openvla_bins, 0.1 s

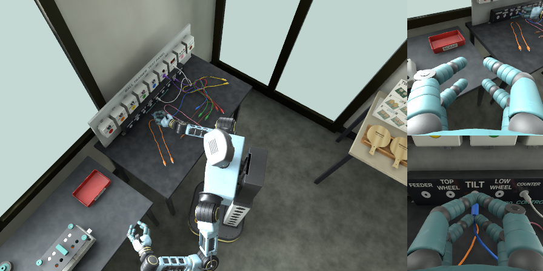R -318 -133 1889, -80 -38 46, 57 -73 39, 0, tips 19 -3 130, 19 7 131, -19 6 131, -19 -9 131. L -334 461 1413, -43 -53 73, 88 -40 23, 22, tips 19 19 131, 19 -19 131, -19 -19 131, -19 19 131. Base. Camera 1731, 3 -45 -89

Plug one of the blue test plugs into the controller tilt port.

122 127 133 128 128 128 0 128 128 128 128 128 128 128 128 128 128 128 128 128 128 128 128 128 128 51 128 128 128 128 128 128 128 128 128 128 128 128 128 128 128
